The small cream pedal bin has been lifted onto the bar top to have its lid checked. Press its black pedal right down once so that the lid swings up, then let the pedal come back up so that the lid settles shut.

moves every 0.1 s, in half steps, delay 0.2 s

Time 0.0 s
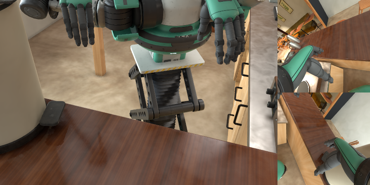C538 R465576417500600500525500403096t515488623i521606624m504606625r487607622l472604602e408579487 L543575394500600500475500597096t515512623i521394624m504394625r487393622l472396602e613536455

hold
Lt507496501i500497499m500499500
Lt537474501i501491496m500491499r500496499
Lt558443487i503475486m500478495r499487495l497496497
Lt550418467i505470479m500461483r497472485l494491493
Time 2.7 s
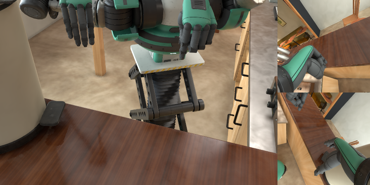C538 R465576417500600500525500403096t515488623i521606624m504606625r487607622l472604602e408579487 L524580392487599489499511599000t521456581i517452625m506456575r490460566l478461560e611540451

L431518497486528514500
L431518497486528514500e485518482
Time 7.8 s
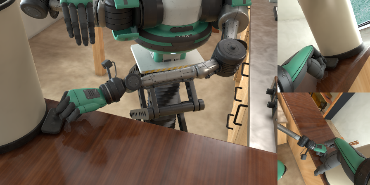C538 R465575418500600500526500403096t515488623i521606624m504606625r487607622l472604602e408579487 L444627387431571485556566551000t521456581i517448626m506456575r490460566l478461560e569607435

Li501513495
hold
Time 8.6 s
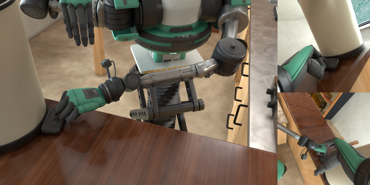C538 R464576417500600500525500403096t515488623i521606624m504606625r487607622l472604602e408579487 L444626387432572485557565551000t521456581i518456623m506456575r490460566l478461560e569606435

L501468502e502484495
L502470499i501505498e503484497
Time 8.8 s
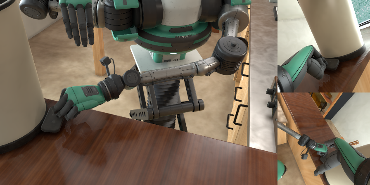C538 R464576417500600500525500403096t515488623i521606624m504606625r487607622l472604602e408579487 L444623387432572485557564551000t521457581i519460622m506456575r490460566l478461560e569604434

L500470500i501504498e503482497
L500468500i500501500
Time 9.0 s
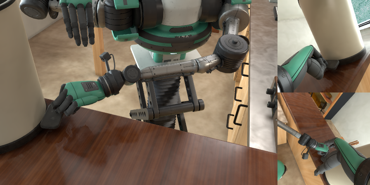C538 R465576417500600500525500403096t515488623i521606624m504606625r487607622l472604602e408579487 L444620387432572485557564551000t521457581i518460622m506456575r490460566l478461560e570602434

L503470501i499497501
L508466499i499497501
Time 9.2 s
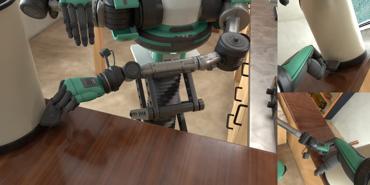C538 R465576417500600500525500403096t515488623i521606624m504606625r487607622l472604602e408579487 L444616387432572485557564551000t521458581i519459622m506456575r490460566l478461560e570599433

L525456493i499496502
L545444488i499495502
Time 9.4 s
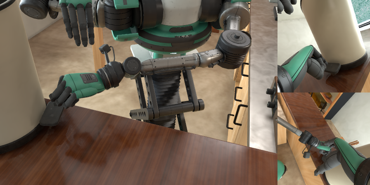C538 R464576417500600500525500403096t515488623i521606624m504606625r487607622l472604602e408579487 L445612387432572485557564551000t521456581i518457623m506456575r490460566l478461560e571596433

L562446484
L572454481
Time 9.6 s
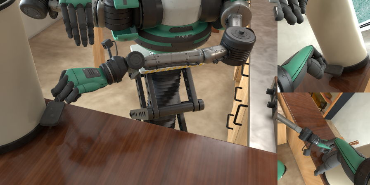C538 R464576417500600500525500403096t515488623i521606624m504606625r487607622l472604602e408579487 L449607385432572485557565551000t521456581i518454624m506456575r490460566l478461560e575592431

L572466481
L562476484
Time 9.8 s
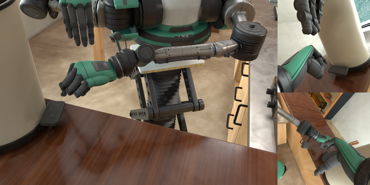C538 R465576417500600500525500403096t515488623i521606624m504606625r487607622l472604602e408579487 L457601383432572484556565551000t521456581i517452624m506456575r490460566l478461560e583587430

L545486488
L527492493
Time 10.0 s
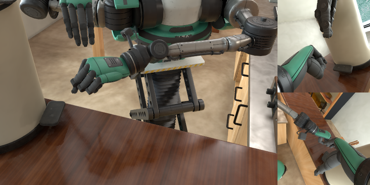C538 R465576417500600500525500403096t515488623i521606624m504606625r487607622l472604602e408579487 L464599382432572484556565551000t521456581i517452625m506456575r490460566l478461560e589583430

L512496498
hold
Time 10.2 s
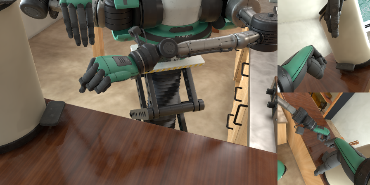C538 R465576417500600500525500403096t515488623i521606624m504606625r487607622l472604602e408579487 L467597381432572485556565551000t521456581i517452625m506456575r490460566l478461560e592581430

hold
hold
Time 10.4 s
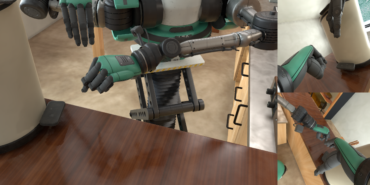C538 R464576417500600500525500403096t515488623i521606624m504606625r487607622l472604602e408579487 L468597381432572485557565551000t521456581i517452625m506456575r490460566l478461560e592581430

Lt500499502i500497501
Lt499501515i499483504m500499511r500501505l500500501
Lt497517536i500466504m499489532r499498526l501503514
Lt495545541i501456501m498459547r497471551l499490539
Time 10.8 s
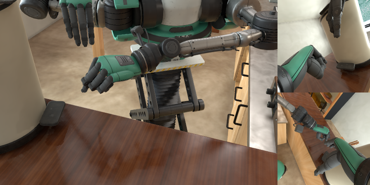C538 R465576417500600500525500403096t515488623i521606624m504606625r487607622l472604602e408579487 L468597381432572485557565551000t521456582i517450625m506456575r490460566l478461560e592581430

Lt495551526i504461497m498446538r497443549l495456546
Li503477497m499456517r499444527l494434526
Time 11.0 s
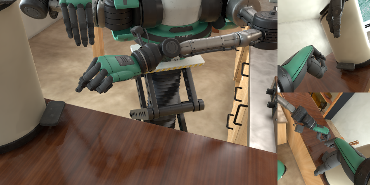C538 R465576417500600500525500403096t515488623i521606624m504606625r487607622l472604602e408579487 L468597381432572485557565551007t519463607i517429629m505452598r490462584l478464569e592581430

Lt499518497i503486496m500477501r500465505l496450505
Lt500508498m500487499r500484498l499474494
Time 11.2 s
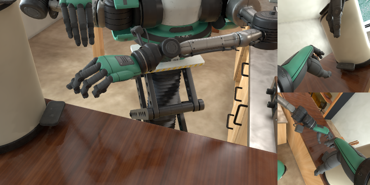C538 R465576417500600500525500403096t515488623i521606624m504606625r487607622l472604602e408579487 L468597381432572485557565551086t515504625i520401626m504406626r487412624l474423610e592581430

Lr500489498l500491496
Lr500493499
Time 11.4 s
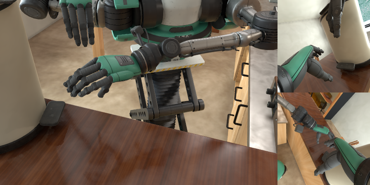C538 R465576417500600500525500403096t515488623i521606624m504606625r487607622l472604602e408579487 L468597381432572485557565551096t515510623i521396625m504398625r488400623l472400605e592581430

Li500499500
hold
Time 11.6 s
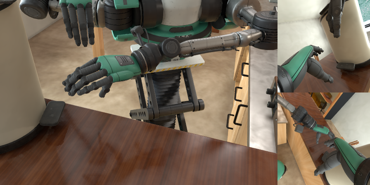C538 R465576417500600500525500403096t515488623i521606624m504606625r487607622l472604602e408579487 L468597381432572485557565551096t515512623i521395624m504394625r488394622l472397603e592581430

hold
hold
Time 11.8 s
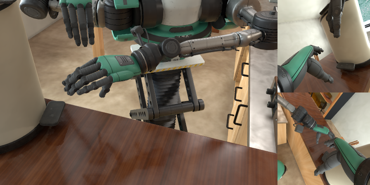C538 R465576417500600500525500403096t515488623i521606624m504606625r487607622l472604602e408579487 L468597381432572485557565551096t515513623i521394624m504394625r488393622l472396602e592581430

hold
hold
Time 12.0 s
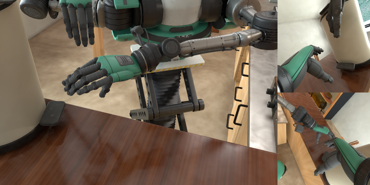C538 R465576417500600500525500403096t515488623i521606624m504606625r487607622l472604602e408579487 L468597381432572485557565551096t515513623i521394624m504394625r488393622l472396602e592581430

hold
hold
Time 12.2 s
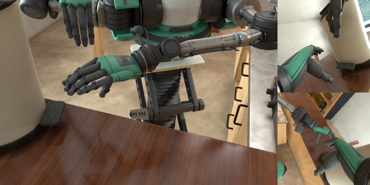C538 R465576417500600500525500403096t515488623i521606624m504606625r487607622l472604602e408579487 L468597381432572485557565551096t515513623i521394624m504394625r488393622l472396602e592581430

hold
hold
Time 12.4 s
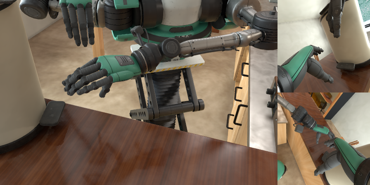C538 R465576417500600500525500403096t515488623i521606624m504606625r487607622l472604602e408579487 L468597381432572485557565551096t515513623i521394624m504394625r488393622l472396602e592581430

hold
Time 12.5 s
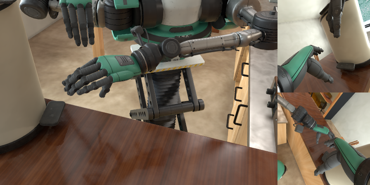C538 R465576417500600500525500403096t515488623i521606624m504606625r487607622l472604602e408579487 L468597381432572485557565551096t515513623i521394624m504394625r488393622l472396602e592581430

hold
hold
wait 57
done
